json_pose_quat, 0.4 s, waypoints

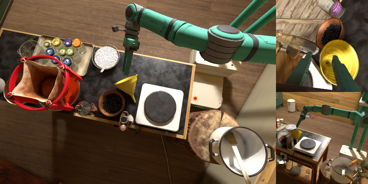R 168 -769 967, 83 -3 -56, -53 -38 -76, 50. Camera 405 -650 1660, -20 -4 -98, -20 98 0
{"arm": {"position": [0.168, -0.769, 0.967], "rotation": [0.248, -0.730, 0.498, -0.397], "gripper": 0.050}}

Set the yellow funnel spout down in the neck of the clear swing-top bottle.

{"arm": {"position": [0.213, -0.756, 0.932], "rotation": [0.251, -0.729, 0.500, -0.394], "gripper": 0.040}}
